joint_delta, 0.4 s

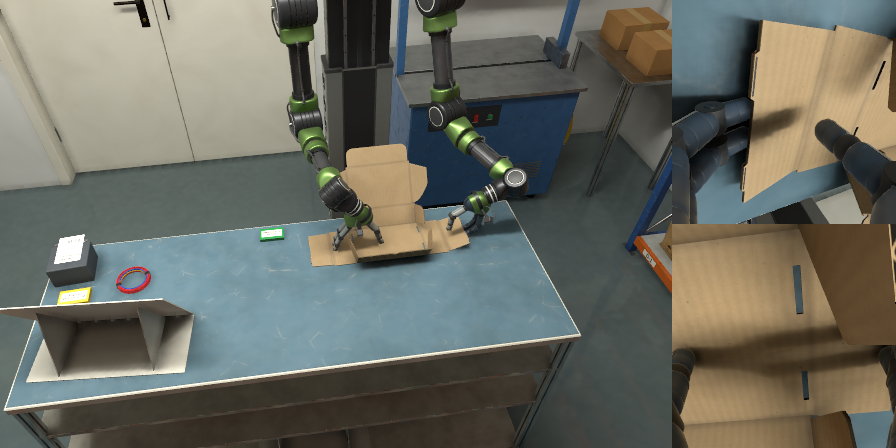R joints -8 0 90 40 -84 97, 461 -96 815, 1 0 -100, -2 -100 0, 126, tips 0 -75 145, 12 76 146, -12 76 146. L joints 25 8 74 63 -107 76, 468 235 831, -1 -46 -89, 7 -89 46, 44, tips 0 31 146, 12 -30 146, -12 -30 147. Torso joints 706. Base. Camera 1649 -311 2055, -72 9 -69, 15 99 -3

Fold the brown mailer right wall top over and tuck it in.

R501502482502505487492t500502501i500496501m500496501 L477482553516505544501t500500500i500500500m500500499 T499 B500500500
